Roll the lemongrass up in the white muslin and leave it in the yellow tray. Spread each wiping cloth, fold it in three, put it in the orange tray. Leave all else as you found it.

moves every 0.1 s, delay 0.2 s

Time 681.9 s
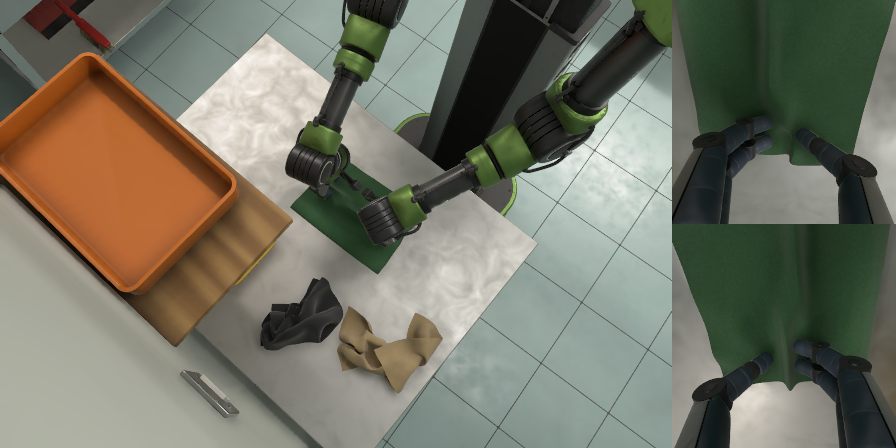C573 R495822373497600496437495423020t500481645i512517646m488517646e520729432 L530822345497600496564504577022t500520645i512480646m488482646e591728364

R499501498t500504500i500495500m500496500 L499501497t500495500i500504500m500504500
R498501498t500504500i500496500 L498501497t500495500i500504500m500504500
R498501498t500504501i500496501m500497501 L498501497t500495500m500504500
R498501498i500496501m500497501 L498501497t500495500i500504500m500504500
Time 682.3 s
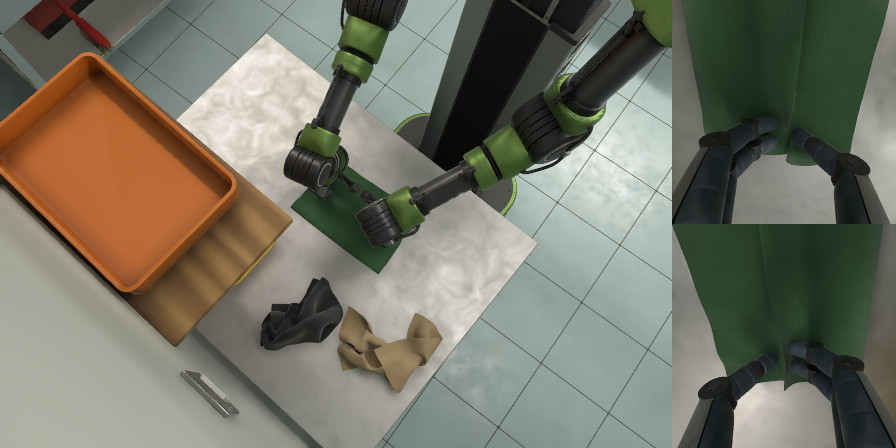C573 R495822372497600496437495423009t500486645i512512646m488512646e519728431 L529822344497600496563504577012t500515645i512485646m488488646e590727364

R498501498t500505500i500495500m500496500 L499501498t500495500m500504501
Ri500494499m500495500 L499501498t500495500i500504501m500504501
Rt500501499i500494499m500495500 L500501499t500495500i500504501m500504501
Ri500494499m500495500 Lt500494500i500504500m500505500
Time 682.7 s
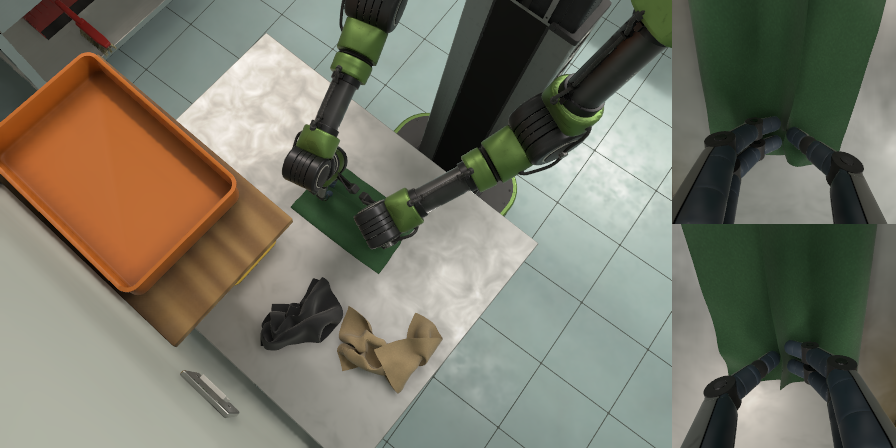C573 R494822372497600496437495423004t500488646i512508647m488509647e519728430 L528822343497600496563505577003t500510646i512489646m488492647e589727363

Ri500494499m500494499 Lt500494500i500505500m500506500
Ri500494500m500494500 Lt500498499i500506500
Rt500506498i500496498m500497499 Li500507499m500501499
Rt500516493i500489494m500490495 Li500508499
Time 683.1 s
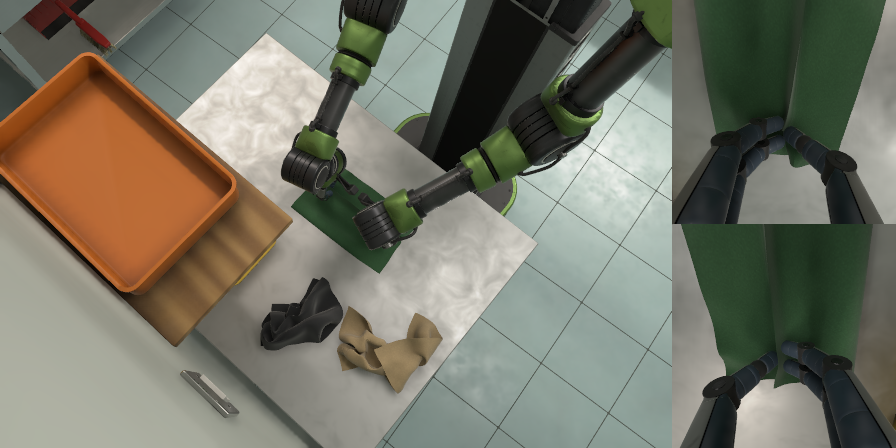C573 R494822371497600496437495423002t500486646i512505647m488505647e519728429 L528822343497600496563505577000t500508647i512491648m488495648e589727363

Rt500525487i500483490m500483490 Lt500490496i500506497m500507497
Rt500526486i500481490m500481490 Lt500480491i500512494m500514494
Lt500472485i500518490m500521490
Ri500482490 Lt500471483i500520489m500522489
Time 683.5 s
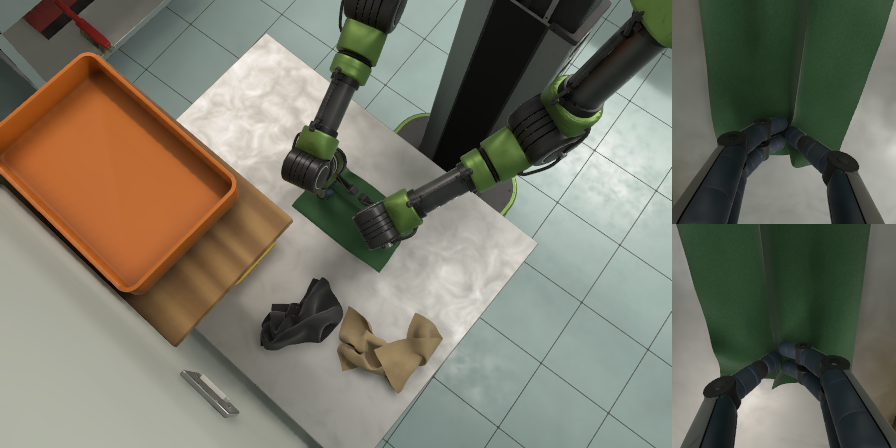C573 R494822371497600496437495423000t500489645i512502646m488503646e519728430 L528822343497600496563505577000t500509647i512495647m488495647e589727363

Rt500523487
L502502500500500500500
hold
hold
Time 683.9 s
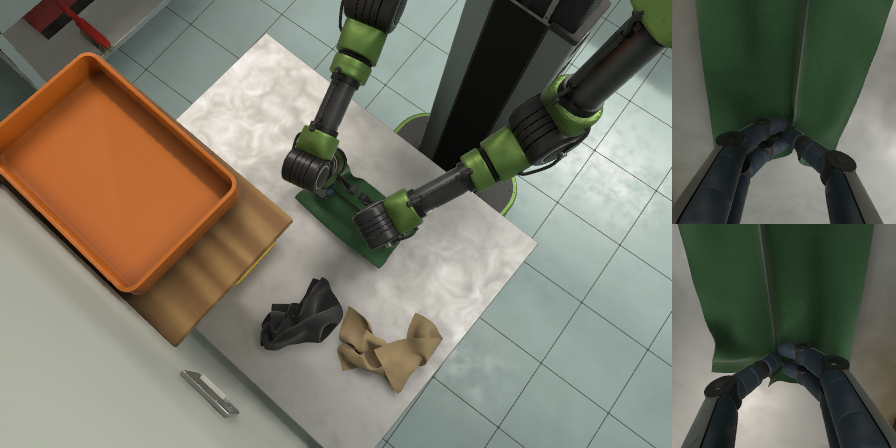C573 R494822371497600496437495423000t500490644i512502646m488502646e519728429 L528822343497600497563505577000t500506646i512495647m488500646e589727363

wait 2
R500498501499501501500 L502499500499501501500
R499495501498501502500 L501496499498501502500
R498490500496502503500 L500491497496502503500
R497486498495502505500 L499488496495502503500t500474484m500517490
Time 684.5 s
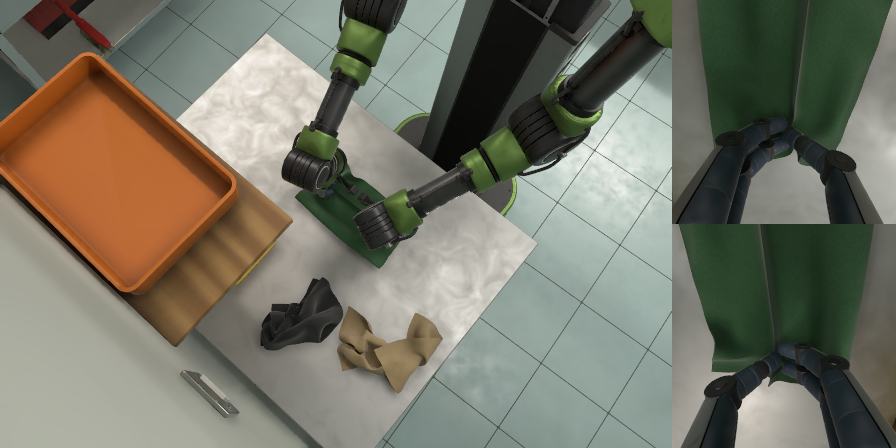C573 R494822371497600496436495423000t500490644i512502646m488502646e519728430 L528822343496600496564505577000t500506646i512495647m488500646e590727364

R496484498494502506500 L498485495494502504500
R495483496493502506500 L497484494493502505500
R494483495493501507500 L495483492492501506500
R492483492492501507500 L494483490491500507500
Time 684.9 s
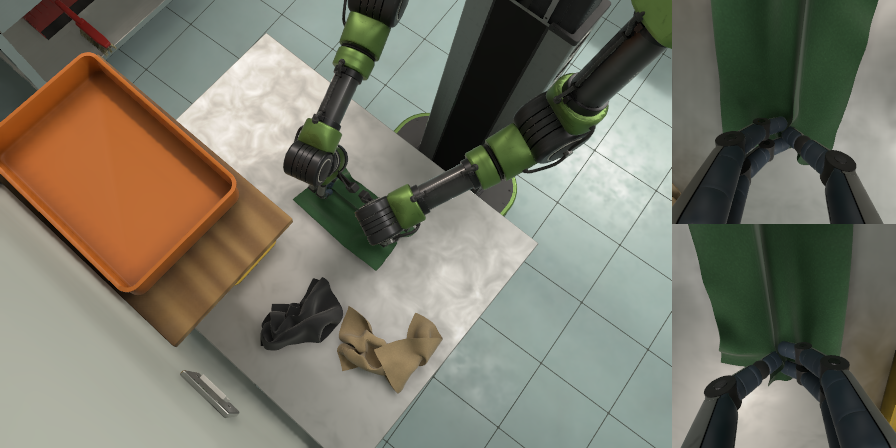C573 R493818370492599490435487425000t500490644i512502646m488502646e522729436 L526818341492599491565512575000t500506646i512495647m488500646e594728366

R491483491492500507500 L493483489491500507500
R490483490492500507500 L493483489491500507500
R490484490492500507500 L493484488492500507500
R490484491493500507500 L492484488493500506500
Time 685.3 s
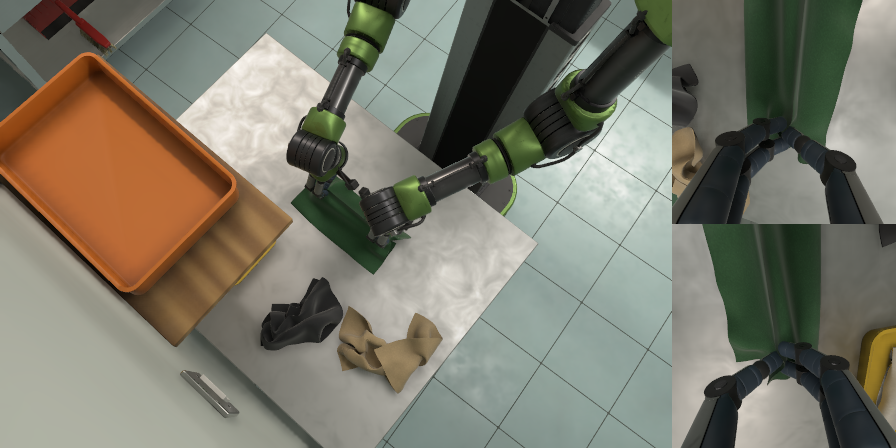C573 R490812367484597481436475427000t500490644i512502646m488502646e524729440 L523812338484597482564525573000t500506646i512495647m488501646e598729368

R490484491494500506500 L492484488493500506500
R490484490494500506500 L492484488493500505500
R491487491495500505500 L494488490494500504500
R494491494496500503500 L496491492496500503500
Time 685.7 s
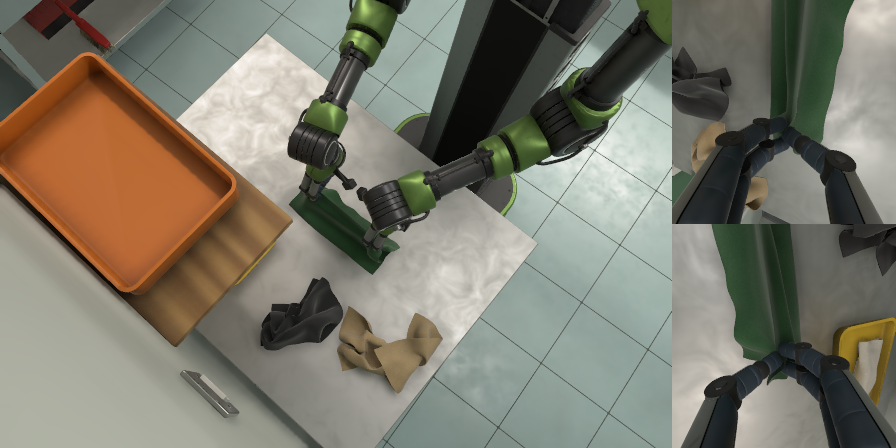C573 R486807363477594473438465430000t500490644i512502646m488502646e525730441 L520807334476594474562535570000t500506646i512495647m488501646e600729368

R496495497498500502500 L499495496
R498497500
hold
L502499500
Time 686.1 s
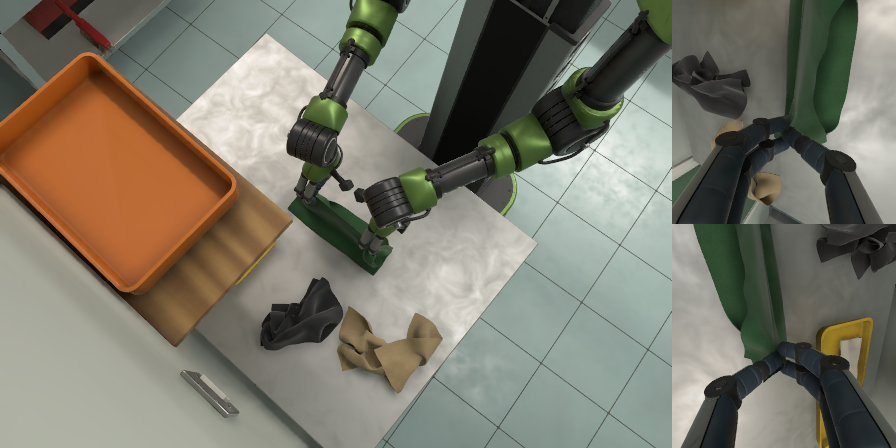C573 R484804360474592469440460431000t500490644i512502646m488502646e525730442 L518804331473592470560540569000t500506646i512495647m488501646e601729369

hold
hold
hold
hold
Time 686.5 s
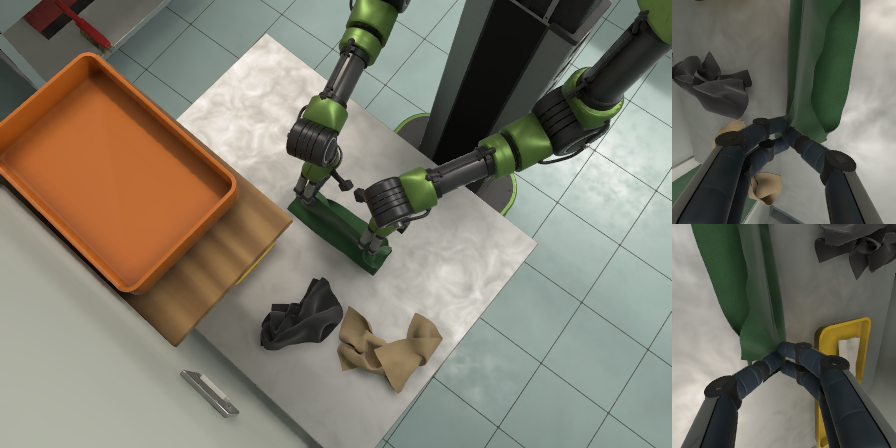C573 R484804360474592469440460431000t500490644i512502646m488502646e525730442 L518804331473592470560540569000t500506646i512495647m488501646e601729369

hold
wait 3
R499498501 L501498499499500500500
R498496499499500501500 L500496498
R497493497 L499494497
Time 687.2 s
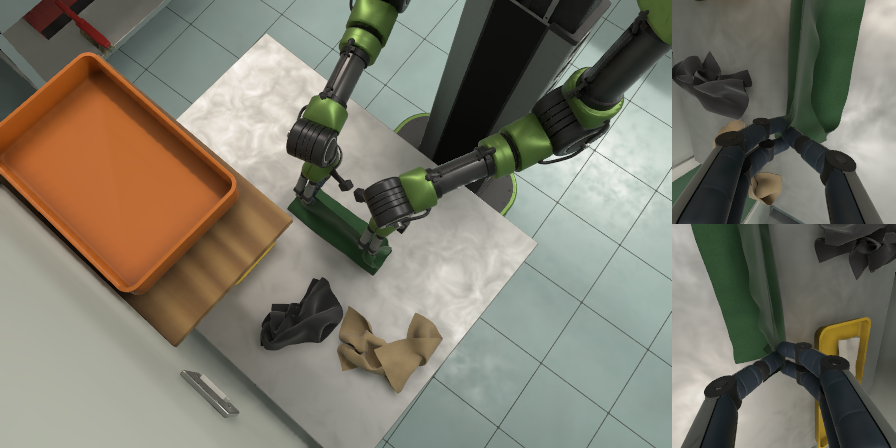C573 R484804360474592469440460431000t500490644i512502646m488502646e525730442 L518804331473592470560540569000t500506646i512495647m488501646e601729369

R496491496499501502500 L498492496498500501500
R495490495499501502500 L497490495
R495490495498500502500 L496490494498500501500
R496491496 L497491495498499501500
